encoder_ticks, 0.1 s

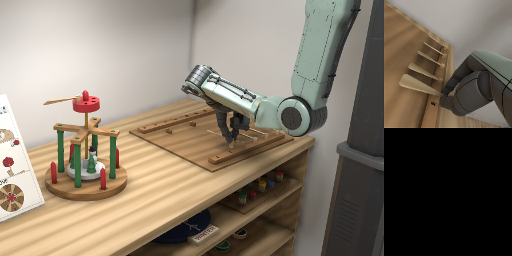R joints -3 -1 98 -46 -104 91, 444 -135 79, -6 -14 -99, -13 -98 15, 0, tips 20 44 148, 23 64 150, 8 53 77, -13 49 70. Torso joints 818. Base. Camera -594 1101 726, 66 -66 -36, -69 -72 7
2011,2040,3158,1525,859,3083,0,20,44,148,23,64,150,8,53,77,-13,49,70,818,0,0,2048

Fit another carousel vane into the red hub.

2011,2037,3165,1526,862,3071,0,22,59,143,25,49,144,8,53,76,-13,50,68,818,0,0,2048
